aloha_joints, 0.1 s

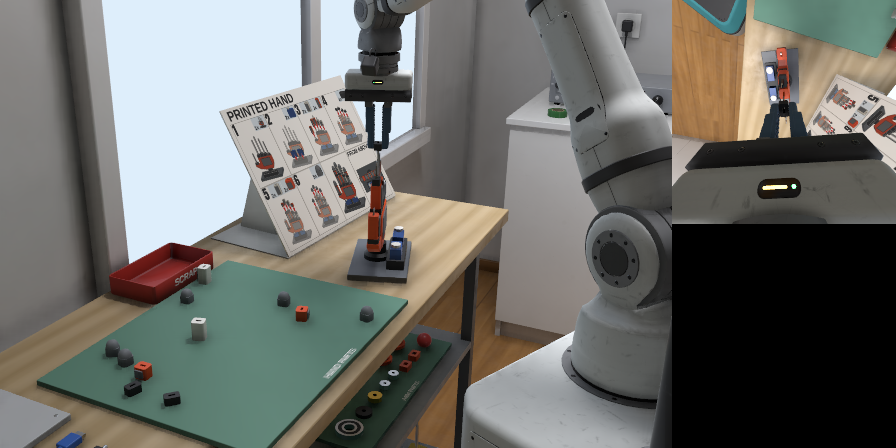R joints 10 29 86 0 66 38, 628 -97 237, -1 0 -100, 73 68 -1, 13. Torso joints 475. Base. Camera -359 812 600, 72 -59 -36, -64 -77 0
[0.168, 0.500, 1.495, -0.003, 1.154, 0.658, 0.12, 0.475, 0.000, 0.000, 0.000]

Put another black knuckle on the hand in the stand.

[0.168, 0.504, 1.502, -0.003, 1.141, 0.658, 0.00, 0.475, 0.000, 0.000, 0.000]
